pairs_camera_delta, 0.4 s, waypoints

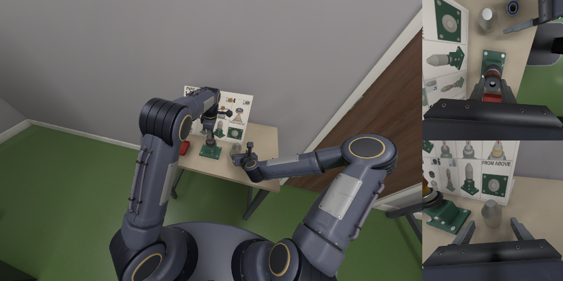R 155 68 776, -9 -25 96, 99 -8 7, 80. L -4 -34 744, 0 66 75, -22 73 -65, 34. Base. Head 7 48. Camera 691, 0 -66 -75

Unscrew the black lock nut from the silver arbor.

R: position x=+0 y=+0 z=+0 rotation rx=+0.0 ry=+0.0 rz=+0.0 | L: position x=+1 y=+1 z=-1 rotation rx=+0.0 ry=-15.3 rz=-17.2 grip=+10 | base forward=+0 left=+0 turn_left=+0.0
